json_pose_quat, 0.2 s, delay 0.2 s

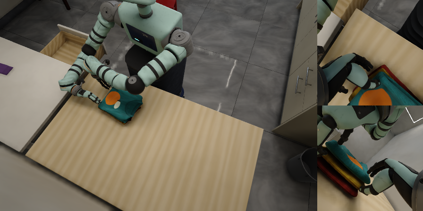R 511 -63 66, -6 67 -74, -7 74 67, 38, tips 13 13 105, 18 64 105, 3 64 105. L 388 -74 66, -7 67 -74, -7 73 68, 36, tips 13 -15 104, 18 -64 105, 4 -65 105. Base. Camera 695 529 995, -36 -27 -89, -58 82 -2
{"right": {"position": [0.511, -0.063, 0.066], "rotation": [0.018, 0.044, -0.932, -0.359], "gripper": 0.038, "thumb": [0.013, 0.013, 0.105], "index": [0.018, 0.064, 0.105], "middle": [0.003, 0.064, 0.105]}, "left": {"position": [0.388, -0.074, 0.066], "rotation": [0.019, 0.043, -0.931, -0.362], "gripper": 0.036, "thumb": [0.013, -0.015, 0.104], "index": [0.018, -0.064, 0.105], "middle": [0.004, -0.065, 0.105]}, "base": [0.000, 0.000, 0.000]}

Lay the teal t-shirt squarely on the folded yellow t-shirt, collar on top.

{"right": {"position": [0.513, -0.078, 0.073], "rotation": [0.015, 0.044, -0.946, -0.322], "gripper": 0.046, "thumb": [0.013, 0.010, 0.105], "index": [0.018, 0.068, 0.105], "middle": [0.003, 0.069, 0.105]}, "left": {"position": [0.390, -0.090, 0.073], "rotation": [0.017, 0.044, -0.946, -0.321], "gripper": 0.046, "thumb": [0.013, -0.009, 0.104], "index": [0.018, -0.069, 0.105], "middle": [0.004, -0.070, 0.105]}}
